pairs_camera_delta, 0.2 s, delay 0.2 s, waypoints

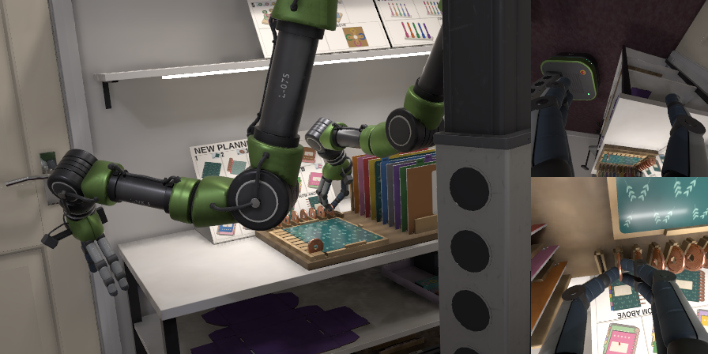R 196 82 1730, -12 91 39, -91 6 -42, 0, tips 0 -7 144, 12 9 146, -12 9 146. L -319 195 1152, 25 92 31, -56 -12 82, 126, tips 0 75 145, 12 -74 147, -12 -74 147. Base. Camera 1295, -8 -98 -21

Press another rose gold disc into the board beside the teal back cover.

R: position x=-2 y=-27 z=-16 rotation rx=+0.1 ry=-0.3 rz=-0.1 thumb thumb_x=+0 thumb_y=+26 thumb_z=-17 index index_x=+0 index_y=-24 index_z=-13 middle middle_x=+0 middle_y=-22 middle_z=-11 | L: position x=+1 y=+0 z=+0 thumb thumb_x=+0 thumb_y=+0 thumb_z=+0 | base forward=+0 left=+0 turn_left=+0.0
